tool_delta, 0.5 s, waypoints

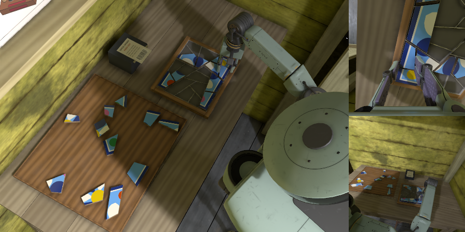R 313 1223 912, 0 100 0, -97 0 22, 37. Base. Camera 1267, 8 87 48, 100 -9 0

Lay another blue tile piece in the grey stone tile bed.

R500500500500500500515 B500500500
